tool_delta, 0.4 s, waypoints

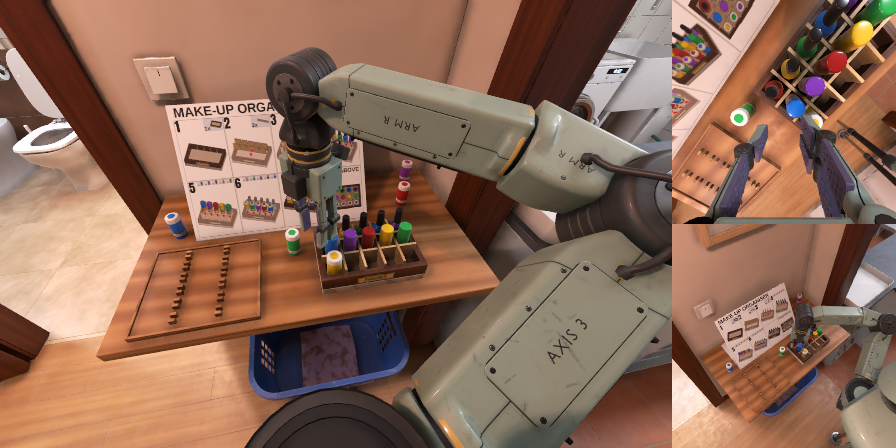R -37 349 350, 1 100 0, 77 0 -64, 41. Base. Camera 476, 0 70 72, 100 0 0

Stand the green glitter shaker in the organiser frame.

R501431522500500515500 B500500500
